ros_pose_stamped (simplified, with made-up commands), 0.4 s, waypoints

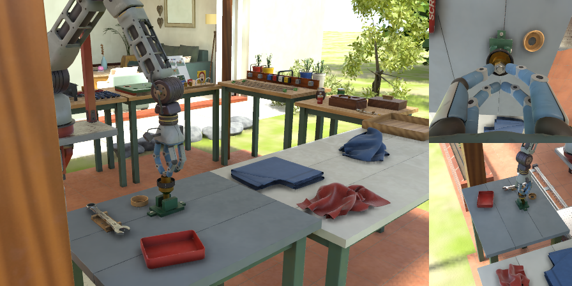R 668 195 133, 0 0 -100, -100 -8 0, 17, tips 19 -17 147, 18 16 147, -18 7 144, -18 -7 144. Camera 1692 -491 590, -73 62 -29, 65 76 0
pose: {position: {x: 0.6685, y: 0.1953, z: 0.1334}, orientation: {x: -0.736, y: 0.677, z: -0.001, w: 0.002}}
gripper: {position: 0.0171}
thumb: {thumb_x: 0.0186, thumb_y: -0.0172, thumb_z: 0.1472}
index: {index_x: 0.0184, index_y: 0.0159, index_z: 0.1471}
middle: {middle_x: -0.0184, middle_y: 0.0073, middle_z: 0.1442}
ring: {ring_x: -0.0184, ring_y: -0.0070, ring_z: 0.1440}

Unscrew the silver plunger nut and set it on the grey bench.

pose: {position: {x: 0.6821, y: 0.1920, z: 0.1333}, orientation: {x: -0.440, y: 0.898, z: -0.001, w: 0.001}}
gripper: {position: 0.0248}
thumb: {thumb_x: 0.0186, thumb_y: -0.0224, thumb_z: 0.1470}
index: {index_x: 0.0184, index_y: 0.0215, index_z: 0.1468}
middle: {middle_x: -0.0184, middle_y: 0.0137, middle_z: 0.1445}
ring: {ring_x: -0.0184, ring_y: -0.0134, ring_z: 0.1444}
